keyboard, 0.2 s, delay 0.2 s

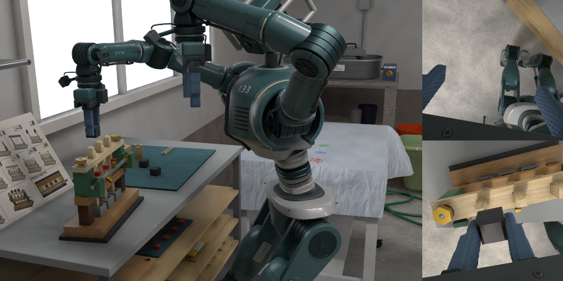R -335 328 1352, 0 100 0, 19 0 98, 30. L -48 194 1091, 0 100 0, -17 0 98, 110. Base. Camera 613, -1 26 97, 100 2 0

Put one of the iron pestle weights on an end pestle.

R> x11 B 3 5 0.0
